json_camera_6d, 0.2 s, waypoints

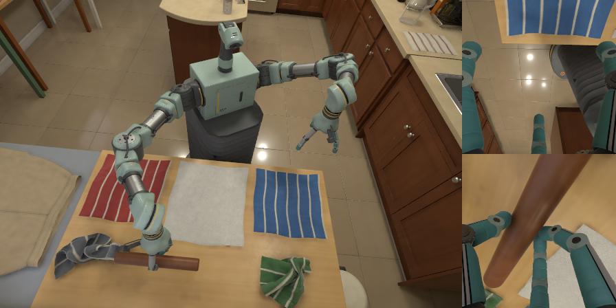R -245 339 844, -9 71 70, 6 -70 72, 24, tips 0 -46 146, 5 5 146, -5 5 146. L 335 -54 981, -7 57 82, -89 34 -31, 142, tips 0 82 147, 71 -41 147, -71 -41 147. Base. Camera 1848, 7 -57 -82
{"right": {"position": [-0.245, 0.339, 0.844], "rotation": [-0.995, -0.103, -0.018, 0.059, -0.695, 0.716], "gripper": 0.024, "thumb": [0.000, -0.046, 0.146], "index": [0.005, 0.005, 0.146], "middle": [-0.005, 0.005, 0.146]}, "left": {"position": [0.335, -0.054, 0.981], "rotation": [0.458, 0.747, -0.483, -0.886, 0.340, -0.315], "gripper": 0.142, "thumb": [0.000, 0.082, 0.147], "index": [0.071, -0.041, 0.147], "middle": [-0.071, -0.041, 0.147]}, "base": [0.000, 0.000, 0.000]}

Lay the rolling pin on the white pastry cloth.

{"right": {"position": [-0.237, 0.307, 0.850], "rotation": [-0.995, -0.103, -0.017, 0.063, -0.721, 0.691], "gripper": 0.030, "thumb": [0.000, -0.017, 0.139], "index": [-0.023, -0.013, 0.121], "middle": [0.022, -0.013, 0.121]}, "left": {"position": [0.335, -0.054, 0.981], "rotation": [0.458, 0.746, -0.484, -0.886, 0.340, -0.315], "gripper": 0.142, "thumb": [0.000, 0.082, 0.147], "index": [0.071, -0.041, 0.147], "middle": [-0.071, -0.041, 0.147]}, "base": [0.000, 0.000, 0.000]}
